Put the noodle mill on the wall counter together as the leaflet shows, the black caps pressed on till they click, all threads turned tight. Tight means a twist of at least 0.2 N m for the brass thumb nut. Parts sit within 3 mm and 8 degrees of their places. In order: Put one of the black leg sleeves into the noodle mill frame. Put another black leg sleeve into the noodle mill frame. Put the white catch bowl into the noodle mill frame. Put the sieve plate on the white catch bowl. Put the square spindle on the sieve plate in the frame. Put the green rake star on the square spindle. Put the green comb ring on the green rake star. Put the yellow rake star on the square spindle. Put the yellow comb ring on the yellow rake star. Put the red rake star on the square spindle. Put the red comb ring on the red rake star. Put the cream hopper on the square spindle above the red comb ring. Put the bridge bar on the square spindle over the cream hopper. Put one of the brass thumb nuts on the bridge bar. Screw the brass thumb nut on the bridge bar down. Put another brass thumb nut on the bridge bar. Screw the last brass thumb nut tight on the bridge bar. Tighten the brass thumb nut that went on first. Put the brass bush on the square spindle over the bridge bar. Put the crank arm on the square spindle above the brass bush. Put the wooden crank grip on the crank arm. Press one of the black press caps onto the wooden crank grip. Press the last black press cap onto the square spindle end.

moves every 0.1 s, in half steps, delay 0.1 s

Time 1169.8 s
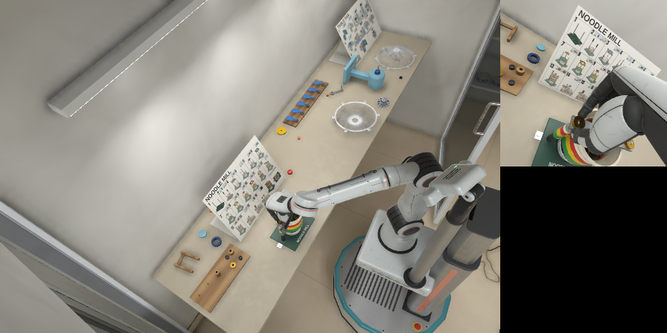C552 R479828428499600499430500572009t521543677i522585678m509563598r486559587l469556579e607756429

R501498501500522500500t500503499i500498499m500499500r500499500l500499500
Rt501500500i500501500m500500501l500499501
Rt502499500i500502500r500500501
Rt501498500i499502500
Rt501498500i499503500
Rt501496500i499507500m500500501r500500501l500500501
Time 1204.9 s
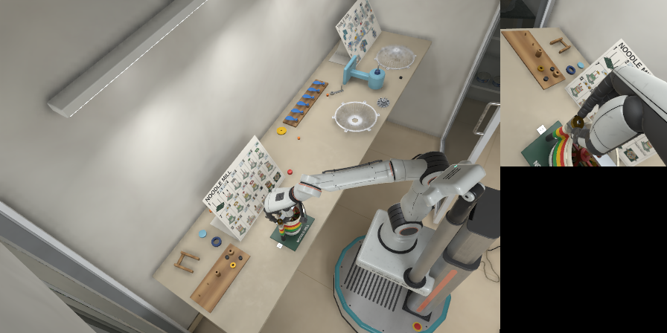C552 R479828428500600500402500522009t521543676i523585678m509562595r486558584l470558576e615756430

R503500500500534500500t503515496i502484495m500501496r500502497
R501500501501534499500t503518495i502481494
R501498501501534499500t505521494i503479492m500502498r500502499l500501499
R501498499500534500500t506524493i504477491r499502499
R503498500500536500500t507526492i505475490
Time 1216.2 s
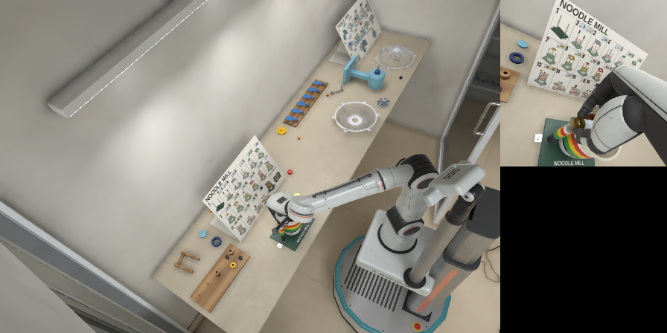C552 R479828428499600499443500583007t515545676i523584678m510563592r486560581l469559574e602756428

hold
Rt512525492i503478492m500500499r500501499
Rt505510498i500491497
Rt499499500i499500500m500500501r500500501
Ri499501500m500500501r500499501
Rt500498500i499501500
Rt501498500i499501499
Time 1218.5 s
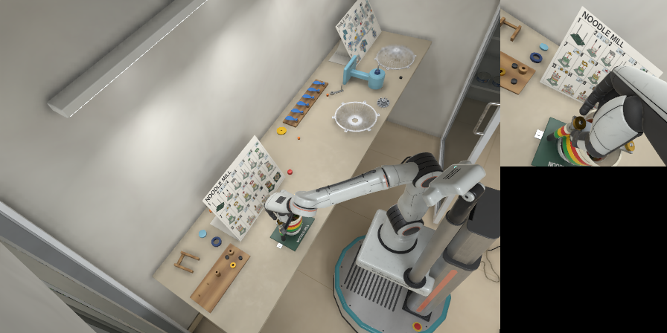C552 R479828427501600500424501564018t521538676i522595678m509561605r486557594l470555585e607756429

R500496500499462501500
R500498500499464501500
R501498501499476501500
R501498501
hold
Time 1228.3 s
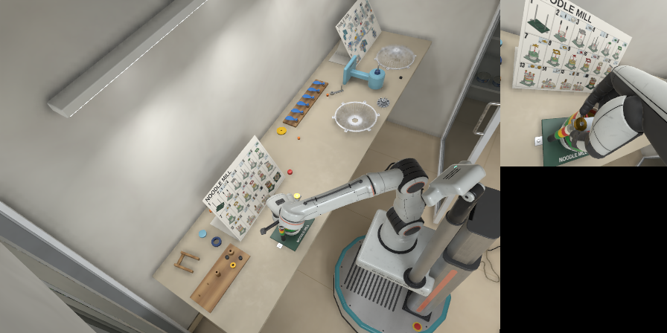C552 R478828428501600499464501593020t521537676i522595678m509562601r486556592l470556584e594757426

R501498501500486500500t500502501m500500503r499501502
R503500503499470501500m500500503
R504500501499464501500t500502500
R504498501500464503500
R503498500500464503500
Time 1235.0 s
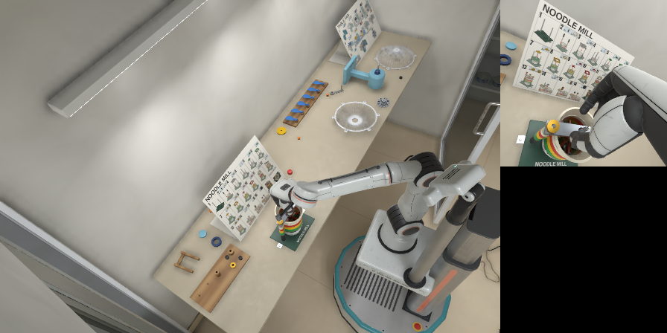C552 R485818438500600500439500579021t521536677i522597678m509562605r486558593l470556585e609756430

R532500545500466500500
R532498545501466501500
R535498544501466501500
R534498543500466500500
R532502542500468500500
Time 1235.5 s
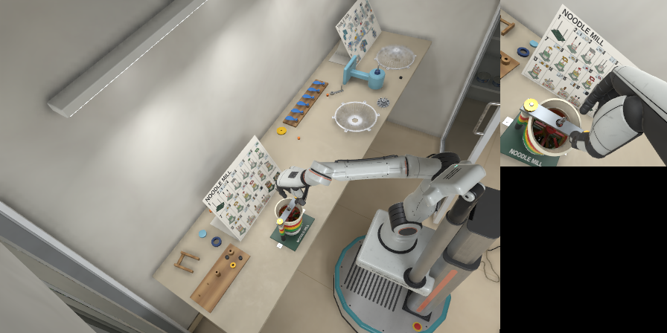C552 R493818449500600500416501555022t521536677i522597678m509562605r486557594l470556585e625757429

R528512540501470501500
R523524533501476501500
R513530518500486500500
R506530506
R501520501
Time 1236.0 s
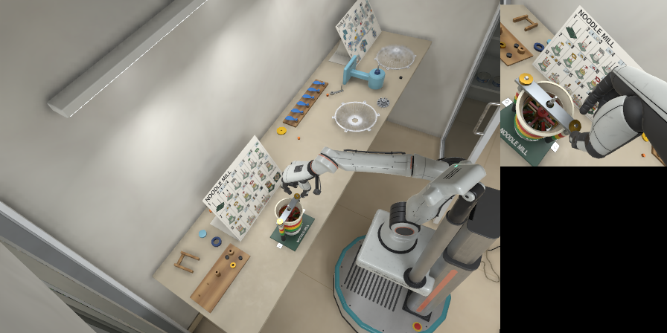C552 R498824457500600500406500535021t521536677i522597678m509562605r486557594l470556585e630759424

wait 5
R500498500
hold
hold
hold
R501506499t501502500i500498500
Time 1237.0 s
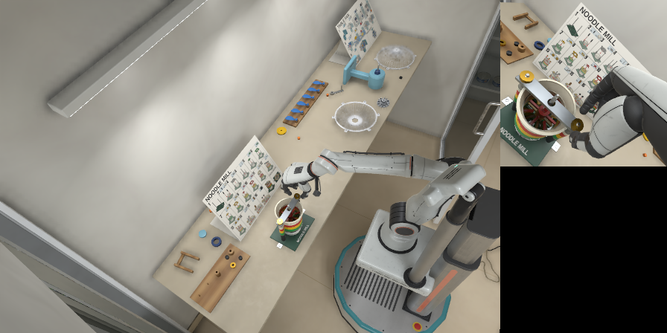C552 R498825457500600500407500536021t521536677i522597678m509562605r486557594l470556585e630759424

R500512497t501508498i500491498m500500498r500501498l500500498
R500512497t501502499i500497499m500500501r500501500l500500499
R500510500t501508498i501492498m500500498r500501498l500500498
Rt499497501i499503501m500500502r500500501l500500501
Rt500501500i500498500m500501500r500499500l501500500
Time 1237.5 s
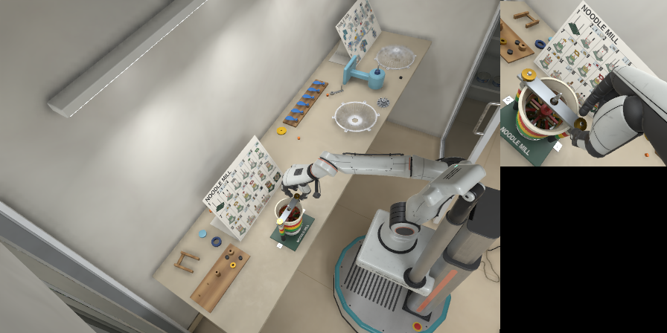C552 R498828456500600500407500536014t522541675i522591677m509562604r486558593l470556583e630759424

Rt500507499i500494499m500500497r500500497l501501497
Rt501518496i502482495m500500495r500500496
Rt502524493i503477492m500500495r500500496l501501496
Rt502523493m500500495r500500496l501501497
Rt502525492i504479493m500500496r500500496l500501497
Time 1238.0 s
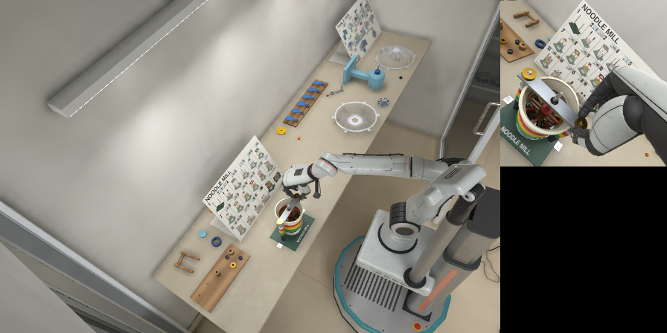C552 R498828456500600500407500536008t522544675i522585676m509562600r486557589l470557580e630759424

Rm500500496r500501496l500501497
R500500500500502500500m500500496r500501496l500501497
R500500500500522500500m500500496r500501496l500501497
R499500501500542500500m500500496r499501496l500501497
R499500501500552500500
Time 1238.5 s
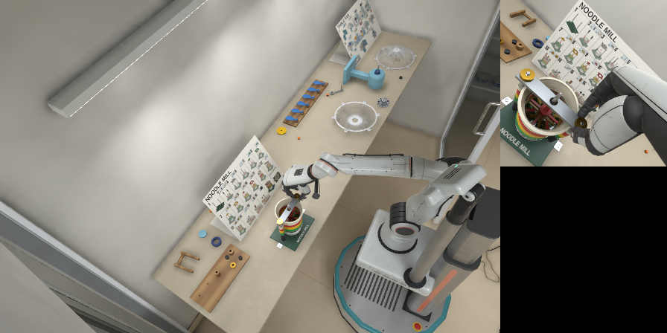C552 R498828456500600500409500542007t521545676i524584677m509562593r486558583l470558575e630759425

R499500504500554500500t504525492m500501497r499502498l500501498
R499500504501556499500
R499498504501556499500t507525492m500502499r500502499
R500498506501554499500
R503500506501552499500t505526492i502478492m500501500
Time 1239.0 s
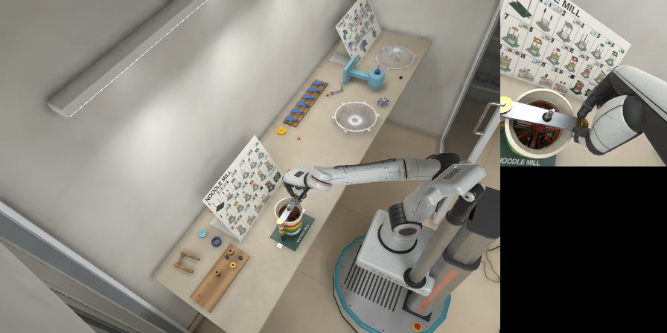C552 R497828456499600499441500581006t520546675i524583676m509563589r486560580l469560572e624757429

R502500504501536499500
Rt504520494i502481493
Rt503507498i501493498
Rt502499500i501500500
Rt502499500i501501500
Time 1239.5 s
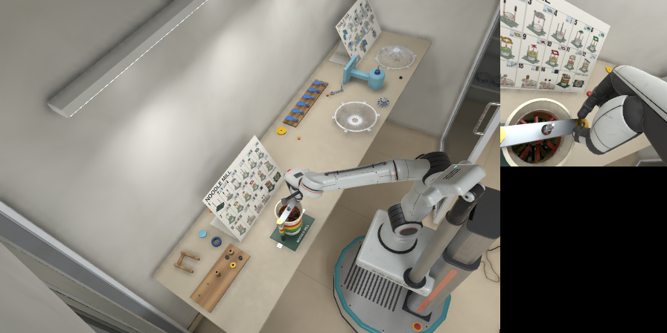C552 R497828457499600499463501593006t520547675i523584677m509564589r486561580l469560572e617756430

Rt501499500i500502500
Rt501498500i500502500
Rt501497500i500503500
hold
Rt500498500
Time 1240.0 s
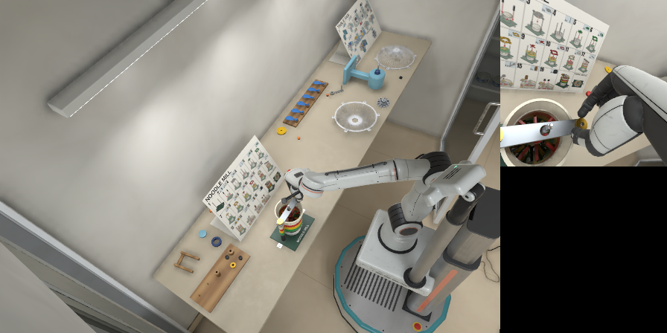C552 R497828457500600500464500593011t521543675i524588677m509564589r486561580l469560572e617756430

Rt500498500
R503502500500496500500
R503502500500472500500
R503502500500444500500
R504502498500430500500t499498500r501500500l499500500
R504500498500428500500
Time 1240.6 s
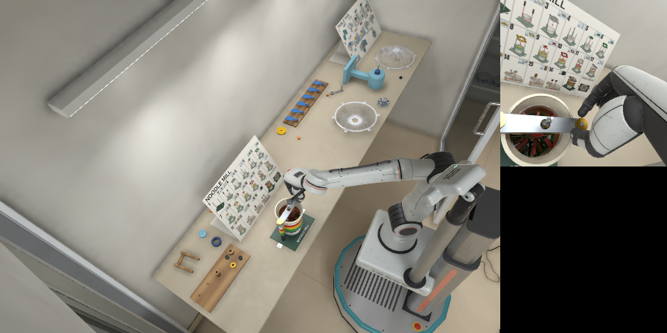C552 R497828457500600500445501583013t522542675i524589677m509564589r486561580l469560572e622757429

R504498498500434503500
R503498500499444504500t500500501i499502500m500498506r499500504l501500502
R501498501499450504500t500499501i498504500m500497510r499498505l502497505
R501496501500470503500m500498510l501498504
R501496501499490501500t500499501m500500503r500496505l501497507
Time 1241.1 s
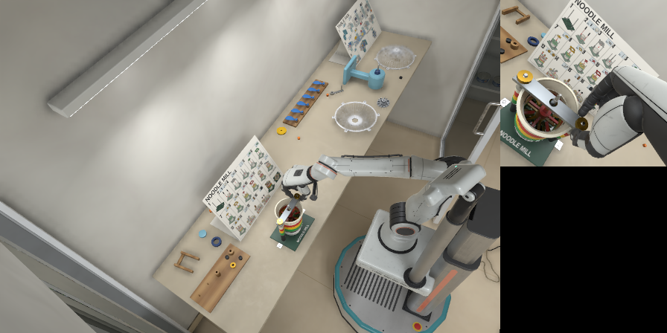C552 R498828456501600500408500539014t521541676i523591677m510562595r486560583l469559574e630759425

R501498501499498501500i499501501m499500503r500497505
Rt500501501m499500506r500499508l501498507
Rt500505500i499497500
Rt500506500i500495500m500501504l501500503
Rt500506500i500495500
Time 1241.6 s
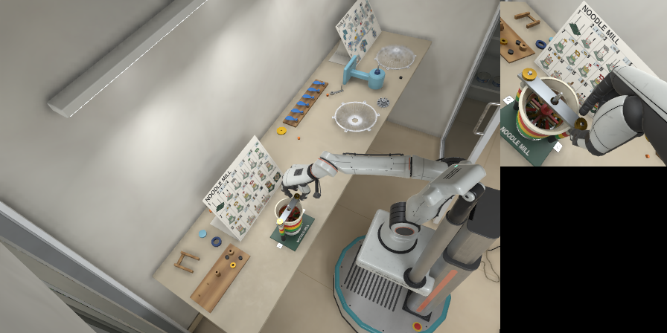C552 R498828456500600500406500535015t521541677i522593678m509561604r486557592l470555584e630759424

Rt500500499i500495500
Rt500499499i500494500
Ri500494500
Rt501507499i501495499l500500499
Rt502519496i503486495m500500496r500501497l500501497
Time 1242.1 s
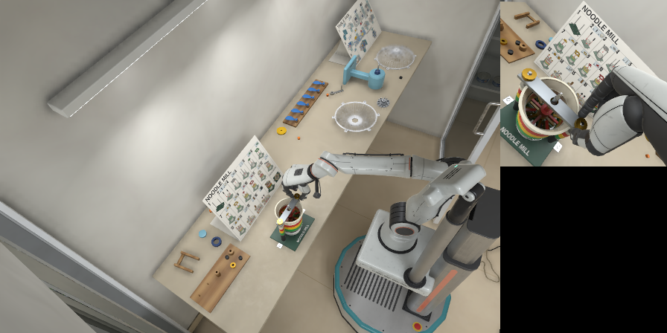C552 R498828456500600500406500535011t521541676i522586679m509562605r486557593l470555585e630759424

Rt503529491i504477490r500500496l501500496
Rt502530490i504475490m500500495r500500496l501501496
Rt502530490i504475490m500500495r500500496l501501496
R501500501500504500500t502527491i504478492r500500496l501501496
R501500501500522500500t502529490i504475491m500500496r500501496
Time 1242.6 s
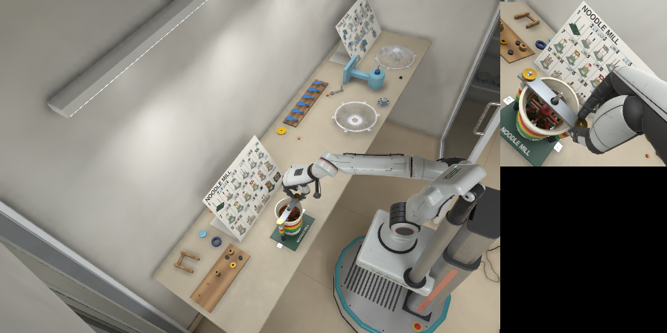C552 R498828456500600500406500535007t522545676i522584677m509562600r486557588l470557580e630759424

R500500503499540499500i504475490m500500496r500501496l500501497
R500500503500550500500m500500496r499501496l500501497
R499500504501554499500m500500496r499501496l500501497
R499500504501556499500m500500496l500501497
R500500506501556499500
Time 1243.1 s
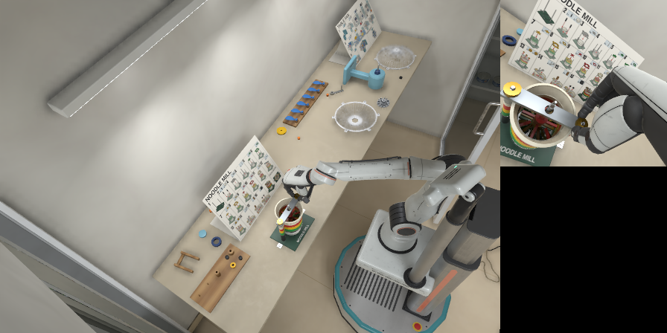C552 R498828456499600499425500566006t521546676i522584678m509563594r486558582l470558575e628758427

R502500504501554499500m500501497r500502498l500501498
R502500504501552499500
R502500504501534499500
Rt505523493i504480492r500501500
R504502504501502499500t502509498i501492498
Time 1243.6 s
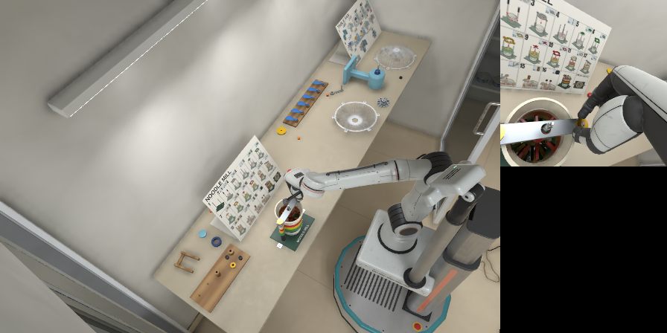C552 R497828457499600500462500593006t518546676i522584678m509564589r486560579l469560572e618756430

Rt501499500i500501500r500499500
Rt500499500i499502500r500499500
Rt500499500i499502500
Rt500498500i499502500
Rt500496500i499506500m500499502r500500502l500499502
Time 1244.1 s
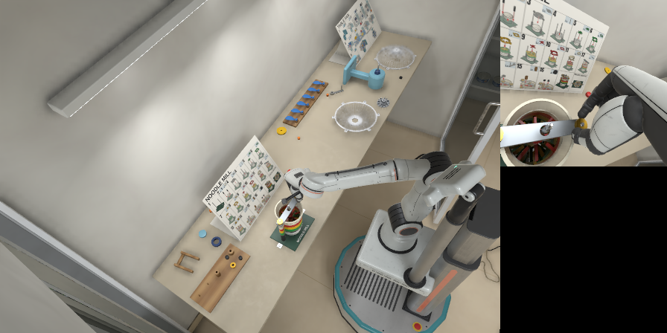C552 R497828457499600500463499593010t519543676i522586678m509564589r486559580l469560572e617756430

Rt501494500i499508500m500499507r500497504l501496504
Rt501494500i499506500m500499505r500498508l501497507
Rt502495500m499499510l501499504
R501502499497496500500t503497500r500500504l500501506
R501500499499468499500m500500507r500500503
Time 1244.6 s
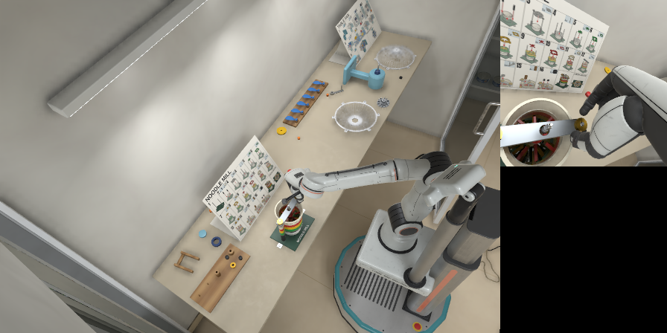C552 R498828457500600501463499593020t520537676i521594678m509562596r486557587l469556578e617756430

R501498499500436500500t502500501m500500503r500500503l500500504
R504498498499426501500t500501501i500499500m500500503r500500503
R504498498499432501500t499503500m500501503r499500503l501499502
R503496500500442503500r499500503
R501496501499446504500
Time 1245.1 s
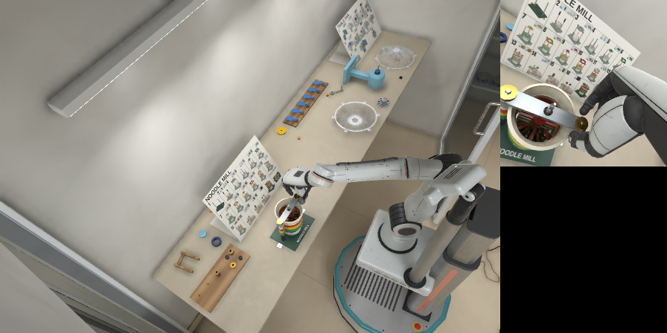C552 R498829456502600500423501564020t522537677i521595678m509561604r486557592l469556583e627758427

R501496501499452504500
R501496501500472503500l500500501
R501498501499490501500
R501498501499498501500
Rt500502500i500497500
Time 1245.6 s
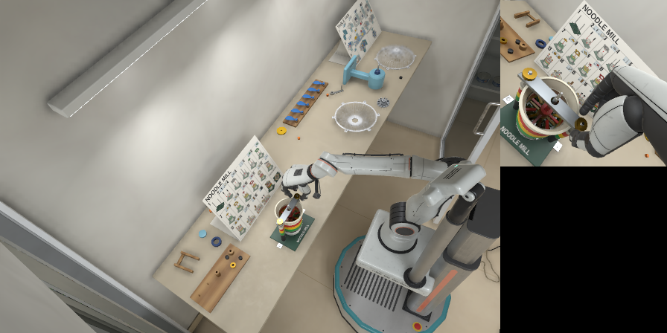C552 R498828456500600500406500535019t522538676i521594678m509562605r486557594l469556585e630759424

Rt500504500i500495500
Rt500504500i500495500
Rt499504500i500495500
Rt500504500i501495500
Rt500499500i501495500
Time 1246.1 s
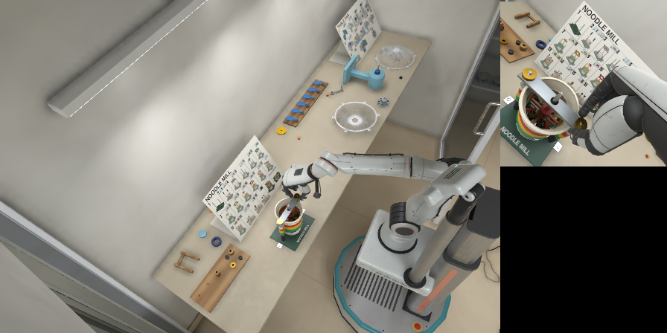C552 R498828456500600500406500535012t522542676i522589678m509562605r486557594l469556585e630759424

Rt500501500i500499500
Rt500511497i501490496m500500498r500500498l501500498
Rt501515496i502487495m500499495r500500496l501500496
Rt501515496i502486496r500500496
R501500501500504500500t501515496m500500495r500500496l501501496
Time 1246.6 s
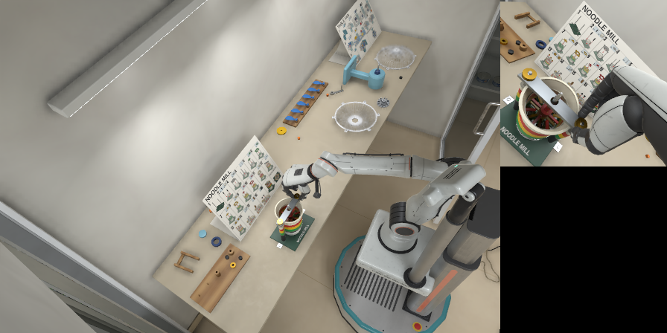C552 R498828456500600500406500535008t522544676i522585677m509562602r486557591l470556582e630759424

R501500501500522500500t501513497i502489497m500500495r500500496l501501496
R501500501500542500500r500501496
R500500503500552500500t501515496i502486496m500500496r500501496l500501497
R499500501501554499500t502518495i502483494m500500496r500501496l500501497
R499500501501554499500t502519494i502482493m500500496r500501496l500501497
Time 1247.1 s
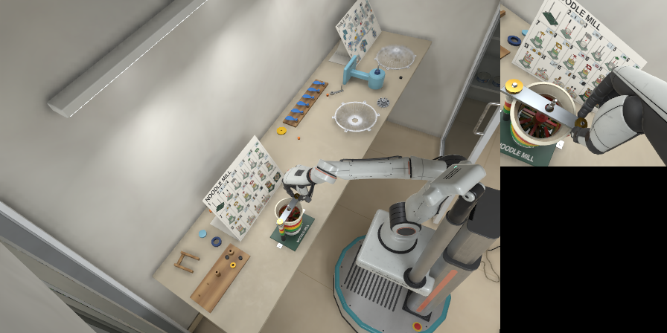C552 R498828457499600499422500563007t521545676i523585678m510562595r486557585l470558577e630758426

R500500503500556500500t503521494i503480493m500500496r500501497l500501497
R500500503500554500500t504522493i503479493m500501497r500502498
R500500503501550499500t504523493
R500500503500534497500t505524493i503478492r499502499
R501502501500514497500t505520494i503481493
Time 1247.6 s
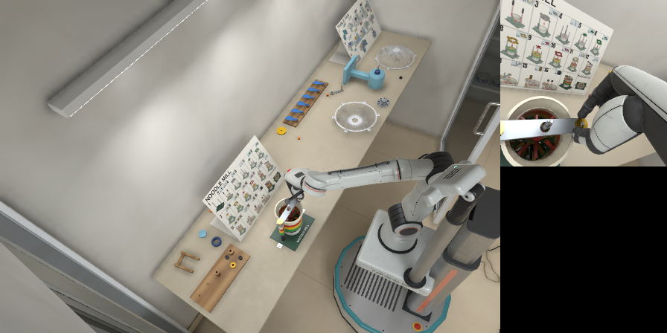C552 R497828457499600500461500592007t519545676i523585678m510563591r486559581l469559573e620757430

Rt502507498i501493498r499500500
Rt501499500i500501500r501499500
R501502501t501498500i500501500
Ri500502500
Rt500498500i499502500
Rt501495500i499506500m500499502r500500502l500499501
Rt502493501i499507500m500500503r499500505l500499502
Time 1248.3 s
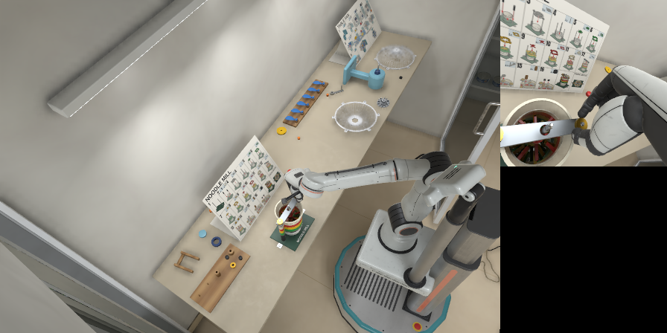C552 R497828457500600500464500593011t519543676i523587678m510563590r487559581l469559573e617756430

Rt502493501m499499510r499499505l501497508
Rt502495501r499498509l500499505
Rt502497500m500500505l501499503
Rt502499500m500500503r500500506l501500502
Rt501501500m500500503r500500503l501500502
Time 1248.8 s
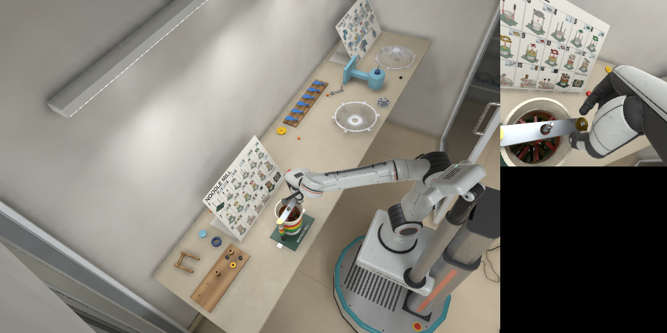C552 R498828457500600500463500593022t521535677i522595678m509562600r486557591l469557580e617756430

Rt500503500l500500502
Rt499503500m500500503r500500501l500500503
Rm500500503
Rt499503500
Rl501499501
R503498503t500502499
R506498506500496500500
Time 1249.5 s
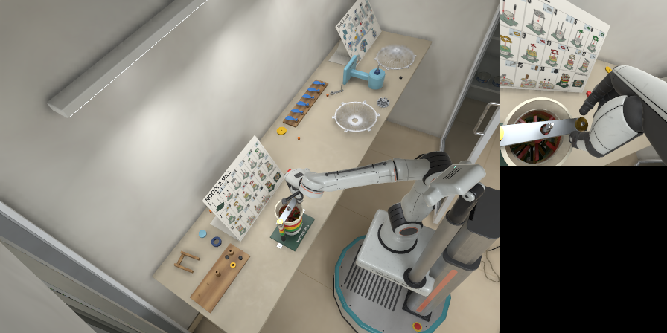C552 R498828457500600500463500593020t521537677i522595678m509561605r486557594l469556584e617756430

R504500504500470500500t501502499
R503500500500438500500
R504498498500426500500
R503496500499432501500
R503496500499442504500
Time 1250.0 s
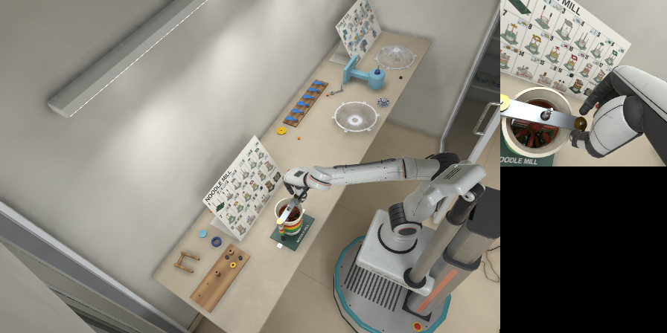C552 R498828457501600500432501573018t521539676i522595678m509561605r486557594l470555585e626758428

R503498500499446504500
R503498500500454503500t500500501
R501498501500472503500
hold
hold
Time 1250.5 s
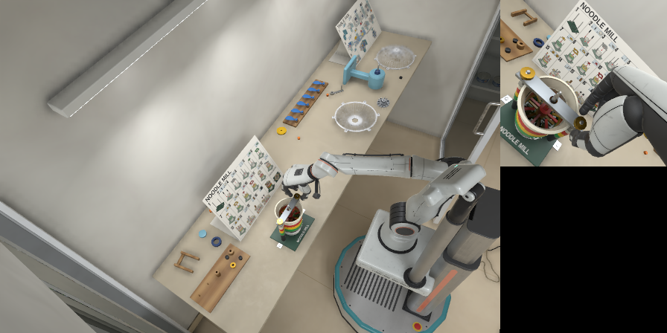C552 R498828457500600501407500536018t521539677i522595678m509561605r486557594l470555585e630759424

Rt500504500i500496500
Rt500506500i500494500
Rt500506500i500494500
Rt500506500i500494500
Rt500500499i500494500
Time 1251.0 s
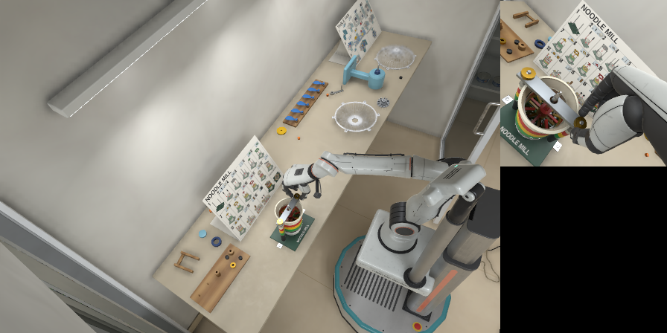C552 R498828457500600500407500536011t521543677i522590678m509561605r486557594l470555585e631759424

Rt501507498i501493498r500500499
Rt501518494i502483494m500500496r500500496l500501497
Rt502529491i504475490m500499495l501501496
Rt503530490i505474490m500500495r500500496
Rt502530490m500500495r500500496l501501496
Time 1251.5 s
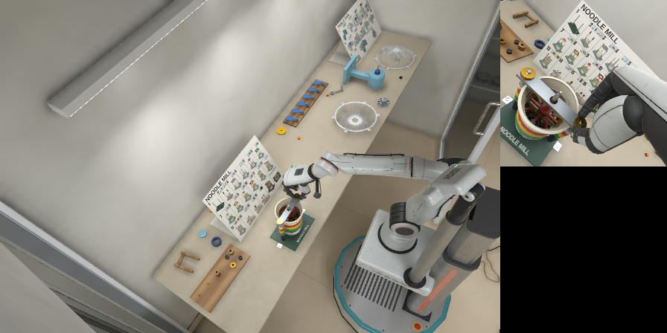C552 R498828457500600500407500536007t522545676i522586678m509561602r486557591l470556582e631759424

Rm500500495r500500496
Ri503474490m500500496r500501496l501501497
R499498501499504499500m500500496r500501496l500501497
R500498503499522499500m500500496r500501496l500501497
R500500503500542500500m500500496r500501496l500501497
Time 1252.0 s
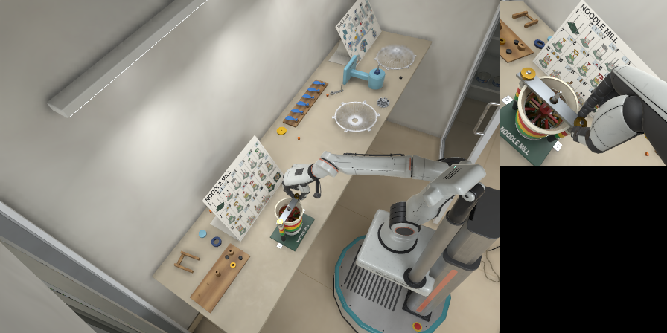C552 R498828457500600500407500537007t521546677i522586678m509562595r486557585l470558577e630759424

R500498503501552501500t504529490m500501496l500501497
R499498504501554499500r499502498
R499498504501556499500
R499498504501554499500m500502499r499502498
R499498504501554499500
